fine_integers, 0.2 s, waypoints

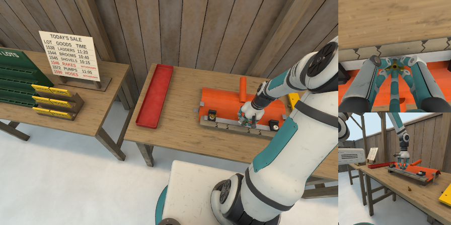R 493 -124 94, 0 0 -100, 87 49 0, 9, tips 0 -19 146, 18 -5 145, 6 9 148, -5 7 146, -10 -4 148. Base. Camera 12 200 833, 52 10 -85, 20 -98 0
49294,-12401,9390,15907,27050,-30,918,0,-1874,14624,1840,-457,14519,632,879,14804,-494,656,14646,-997,-380,14780,0,0,0

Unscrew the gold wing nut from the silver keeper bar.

49025,-12120,9520,9415,29938,-27,0,0,-610,13937,340,-457,13819,-758,-1031,13311,591,-837,13350,1188,400,13286,1,-12,-3
